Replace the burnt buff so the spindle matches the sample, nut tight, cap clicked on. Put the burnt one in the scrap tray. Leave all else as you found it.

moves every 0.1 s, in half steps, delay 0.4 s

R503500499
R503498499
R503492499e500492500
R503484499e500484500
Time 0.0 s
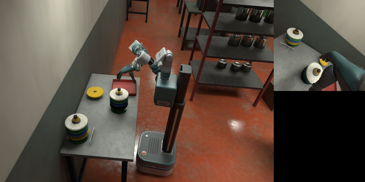C539 R495723550501600500401501516096t515488623i521606624m504606625r487607622l472604602e511696626

R503476499e497476501
R503468499e497470501
R503462499e499462502
R503456499e500458500
R503450499e502456501
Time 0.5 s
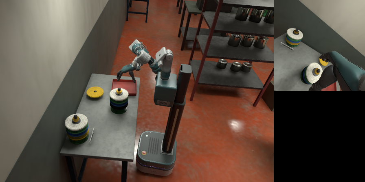C539 R495721549501600500401501516096t515488623i521606624m504606625r487607622l472604602e512694626

R501448498e503456499
R501452498e503458499
R503460499e499462502
R503462499e497462501
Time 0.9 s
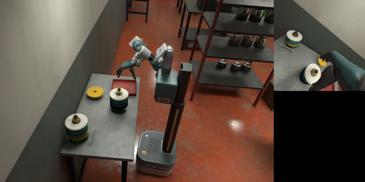C539 R495713550501600500401501516096t515488623i521606624m504606625r487607622l472604602e512686626

R503460499e497460501
R503458499e499458502
R503456499e500458500
R503458499e499460502
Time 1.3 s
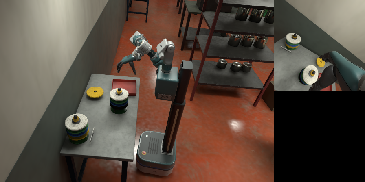C539 R495703549501600501401501516096t515488623i521606624m504606625r487607622l472604602e512677625

R503458499e500460500
R503460499e500460500
R503460499e499460502
R503460499e497460501
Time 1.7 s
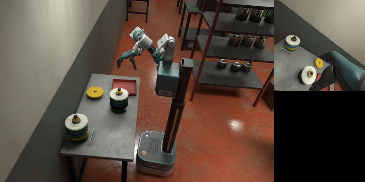C539 R495694550501600501401501516096t515488623i521606624m504606625r487607622l472604602e512668625

R503458499e497458501
R503456499e500456500
R503458499e500458500
R503456499e500460500
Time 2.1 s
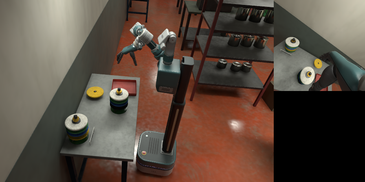C539 R495685550501600501401501516096t515488623i521606624m504606625r487607622l472604602e512659625

R501458498e500460500
R503462499e497460501
R503458499e497458501
R503454499e500458500
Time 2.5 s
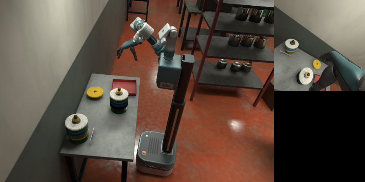C539 R495676550501600501401501516096t515488623i521606624m504606625r487607622l472604602e512649625

R503456499e500460500
R503460499e500460500
R503462499e497460501
R503458499e499458502
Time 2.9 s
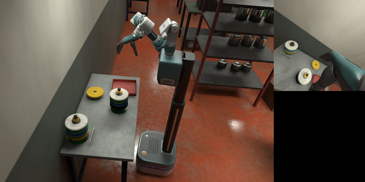C539 R495667550501600500401501516096t515488623i521606624m504606625r487607622l472604602e512640626

R503456499e500458500
R503458499e500460500
R503460499e498462499
R503462499e497462501
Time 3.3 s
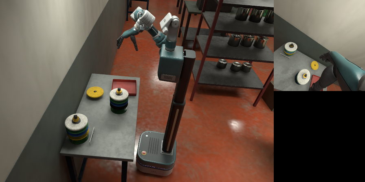C539 R495658550501600501401501516096t515488623i521606624m504606625r487607622l472604602e512631625

R503466497e497462501
R503474499e495466502
R503482499e497476503
R503488499e499488502
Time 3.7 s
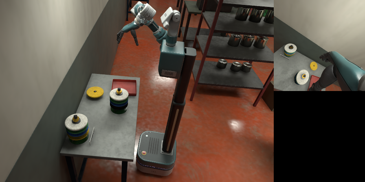C539 R495648550501600501401501516096t515488623i521606624m504606625r487607622l472604602e512622625

hold
hold
hold
hold
